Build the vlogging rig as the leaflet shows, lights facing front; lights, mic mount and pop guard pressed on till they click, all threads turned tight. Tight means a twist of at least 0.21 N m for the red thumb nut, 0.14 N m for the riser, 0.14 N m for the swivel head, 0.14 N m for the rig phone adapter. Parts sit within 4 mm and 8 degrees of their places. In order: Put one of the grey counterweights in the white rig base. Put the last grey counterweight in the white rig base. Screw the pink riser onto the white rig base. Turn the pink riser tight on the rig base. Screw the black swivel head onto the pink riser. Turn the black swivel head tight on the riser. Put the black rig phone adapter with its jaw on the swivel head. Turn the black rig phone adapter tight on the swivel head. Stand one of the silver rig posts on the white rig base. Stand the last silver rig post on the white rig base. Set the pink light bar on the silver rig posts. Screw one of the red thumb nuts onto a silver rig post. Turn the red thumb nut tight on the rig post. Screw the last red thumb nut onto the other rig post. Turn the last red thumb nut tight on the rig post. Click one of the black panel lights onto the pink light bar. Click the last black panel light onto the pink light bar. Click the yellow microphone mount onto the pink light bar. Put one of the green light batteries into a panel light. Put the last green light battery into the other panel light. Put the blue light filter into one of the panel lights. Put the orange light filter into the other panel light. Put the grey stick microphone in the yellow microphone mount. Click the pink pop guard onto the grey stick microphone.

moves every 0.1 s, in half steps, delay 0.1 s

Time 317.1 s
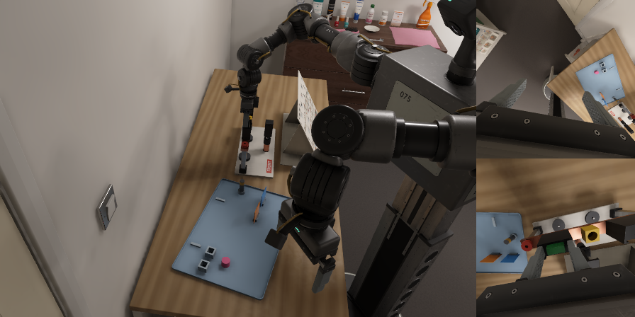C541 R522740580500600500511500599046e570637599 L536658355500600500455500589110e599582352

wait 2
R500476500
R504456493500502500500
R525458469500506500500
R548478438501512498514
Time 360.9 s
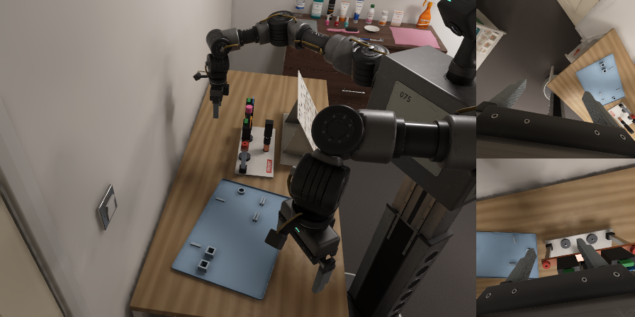C541 R492726579500600500509500600080e549640587 L536658354500600500455500589110e599583353

hold
hold
hold
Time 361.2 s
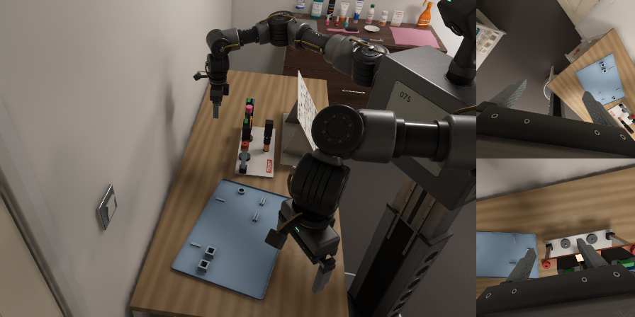C541 R492726579500600500509500600080e549640587 L536658355500600500455500589110e599583353

done
